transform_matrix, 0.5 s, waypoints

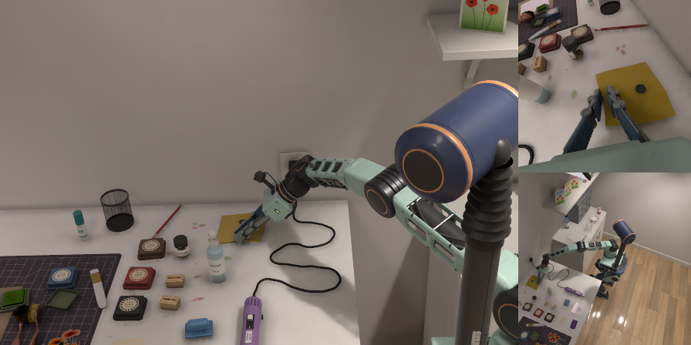R 578 601 25, 1 71 -70, 100 -1 0, 14. Camera -902 377 1176, 84 9 -54, 6 -100 -8
matrix: 0.002 1.000 0.005 0.578 0.704 -0.005 0.710 0.601 0.710 0.003 -0.704 0.025; gripper: 0.014

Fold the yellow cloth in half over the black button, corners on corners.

matrix: 0.001 1.000 0.006 0.586 0.703 -0.005 0.711 0.601 0.711 0.004 -0.703 0.025; gripper: 0.004
